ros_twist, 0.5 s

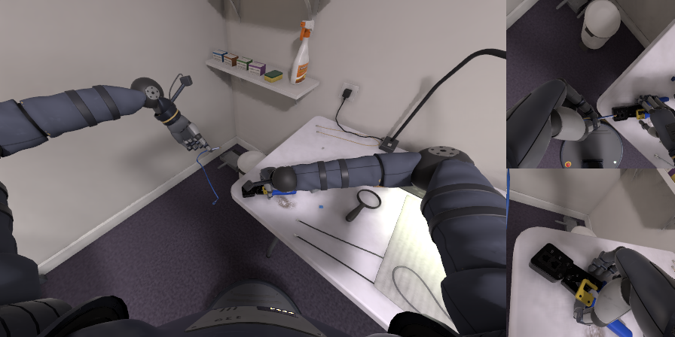R 505 -34 760, 1 -1 -100, 97 25 0, 66, tips 15 8 124, 20 89 126, 4 90 125, -12 92 121, -28 88 109. L 541 171 931, -42 -69 -59, -64 -24 73, 0, tips 16 -41 124, 17 -54 126, 6 -45 62, -10 -43 56, -22 -42 51. Base. Head 2 50. Camera 128 3 1322, 65 3 -76, 4 -100 0

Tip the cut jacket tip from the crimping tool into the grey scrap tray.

right_twist: {linear: {x: 0.000, y: 0.000, z: 0.000}, angular: {x: 0.00, y: 0.00, z: 0.00}}
right_gripper: {position: 0.075}
right_thumb: {thumb_x: 0.000, thumb_y: 0.008, thumb_z: 0.003}
right_index: {index_x: 0.002, index_y: -0.008, index_z: 0.002}
right_middle: {middle_x: 0.000, middle_y: -0.009, middle_z: 0.000}
right_ring: {ring_x: -0.002, ring_y: -0.011, ring_z: 0.001}
right_little: {little_x: -0.002, little_y: 0.003, little_z: -0.002}
left_twist: {linear: {x: 0.000, y: 0.000, z: 0.000}, angular: {x: 0.00, y: 0.00, z: 0.00}}
left_gripper: {position: 0.000}
left_thumb: {thumb_x: 0.000, thumb_y: 0.000, thumb_z: 0.000}
left_index: {index_x: 0.000, index_y: 0.000, index_z: 0.000}
left_middle: {middle_x: 0.000, middle_y: 0.000, middle_z: 0.000}
left_ring: {ring_x: 0.000, ring_y: 0.000, ring_z: 0.000}
left_little: {little_x: 0.000, little_y: 0.000, little_z: 0.000}
cmd_vel: {linear: {x: 0.000, y: 0.000}, angular: {z: 0.000}}
head: {pan: 0.00, tilt: 0.00}
